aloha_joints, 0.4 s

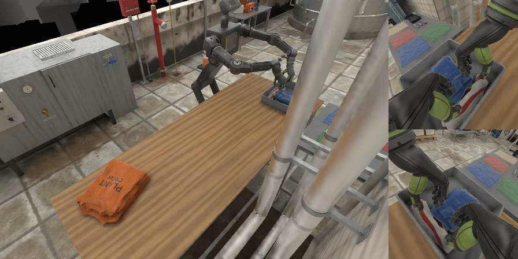R joints 76 14 -79 64 75 -64 37, 582 17 141, -34 20 -92, 91 31 -27, 30, tips 15 24 124, 21 69 125, 4 70 125, -13 70 122, -28 72 109. L joints 75 30 -77 68 86 -65 17, 582 108 145, -36 -17 -92, -87 42 27, 30, tips 15 -24 124, 21 -69 125, 4 -70 125, -12 -70 121, -28 -72 109. Torso joints 463. Base. Camera 1133 -1571 1113, -51 52 -68, 74 67 -4
[1.311, 0.515, -1.342, 1.187, 1.509, -1.141, 0.301, 0.31, 0.015, -0.024, 0.124, 0.021, -0.069, 0.125, 0.004, -0.070, 0.125, -0.012, -0.070, 0.121, -0.028, -0.072, 0.109, 1.321, 0.246, -1.373, 1.122, 1.315, -1.117, 0.653, 0.32, 0.015, 0.024, 0.124, 0.021, 0.069, 0.125, 0.004, 0.070, 0.125, -0.013, 0.070, 0.122, -0.028, 0.072, 0.109, 0.463, 0.000, 0.000, 0.000]

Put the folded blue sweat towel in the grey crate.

[1.332, 0.590, -1.342, 1.321, 1.417, -1.092, 0.399, 0.31, 0.015, -0.024, 0.124, 0.021, -0.069, 0.125, 0.004, -0.070, 0.125, -0.013, -0.070, 0.121, -0.028, -0.072, 0.109, 1.353, 0.313, -1.392, 1.269, 1.201, -1.106, 0.780, 0.32, 0.015, 0.024, 0.124, 0.021, 0.069, 0.126, 0.004, 0.070, 0.125, -0.012, 0.070, 0.122, -0.027, 0.072, 0.109, 0.463, 0.000, 0.000, 0.000]
